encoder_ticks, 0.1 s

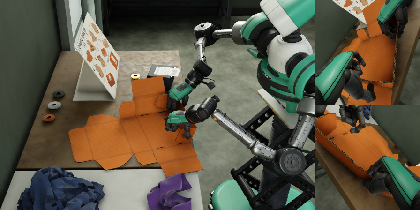R joints 68 57 -77 131 30 -70 67, 459 -106 25, 12 3 -99, 97 20 12, 0, tips 16 40 124, 20 53 125, 4 51 124, -12 48 121, -28 50 109. L joints 40 30 -32 110 54 -74 -9, 511 54 51, 9 -11 -99, -60 78 -14, 34, tips 15 -13 109, 15 -81 111, 6 -43 74, -10 -40 66, -22 -39 60. Torso joints 239. Base. Camera 919 1228 1011, -23 -80 -56, -96 27 1
2821,2695,1168,3535,2393,1248,2810,0,16,40,124,20,53,125,4,51,124,-12,48,121,-28,50,109,2509,2388,1687,3298,2660,1206,1948,34,15,-13,109,15,-81,111,6,-43,74,-10,-40,66,-22,-39,60,239,0,0,2048

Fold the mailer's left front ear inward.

2815,2692,1162,3527,2393,1253,2810,0,17,67,111,20,35,117,4,47,122,-11,44,119,-28,50,109,2557,2354,1659,3231,2744,1194,1826,33,15,-13,110,15,-81,111,6,-43,75,-10,-40,67,-21,-39,60,238,0,0,2048
